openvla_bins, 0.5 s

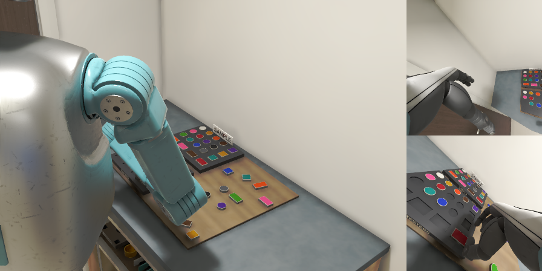R -143 122 1326, 1 85 52, 82 -31 48, 18, tips 17 24 107, 17 70 108, 6 44 69. L -321 -410 1127, -3 86 51, -10 50 -86, 96, tips 15 12 123, 21 -106 124, 4 -106 125. Base. Camera 830, 3 -86 -51

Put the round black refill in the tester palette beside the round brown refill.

211 137 113 127 98 116 46 128 129 127 128 128 128 128 128 131 128 128 128 128 128 128 255 128 128 128 128 128 128 128 128 128 128 128 128
